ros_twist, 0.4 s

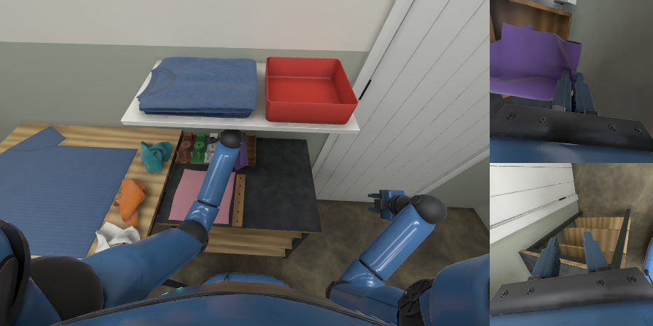R 435 -460 110, 48 0 -88, -88 0 -48, 38. L 703 72 167, 75 0 -66, 66 0 75, 9. Head 3 54. Camera 103 3 794, 58 3 -81, 5 -100 0

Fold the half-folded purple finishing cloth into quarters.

right_twist: {linear: {x: 0.000, y: 0.000, z: 0.000}, angular: {x: 0.00, y: 0.00, z: 0.00}}
right_gripper: {position: 0.038}
left_twist: {linear: {x: 0.028, y: 0.001, z: -0.001}, angular: {x: 0.00, y: 0.00, z: 0.00}}
left_gripper: {position: 0.007}
head: {pan: 0.00, tilt: 0.00}
